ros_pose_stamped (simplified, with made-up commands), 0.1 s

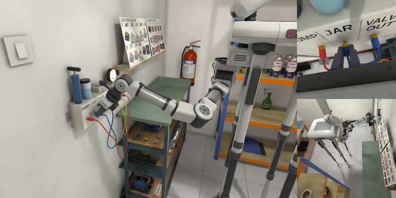R 769 456 970, 63 5 -77, 8 -100 0, 15. Base. Camera 212 1122 1392, 37 -85 -38, -91 -41 1
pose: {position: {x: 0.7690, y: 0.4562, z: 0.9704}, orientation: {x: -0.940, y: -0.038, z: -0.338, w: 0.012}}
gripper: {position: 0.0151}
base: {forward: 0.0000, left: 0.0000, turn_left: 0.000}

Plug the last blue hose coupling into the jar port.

pose: {position: {x: 0.7788, y: 0.4575, z: 0.9684}, orientation: {x: -0.939, y: -0.038, z: -0.341, w: 0.012}}
gripper: {position: 0.0003}
base: {forward: -0.0001, left: 0.0001, turn_left: 0.000}
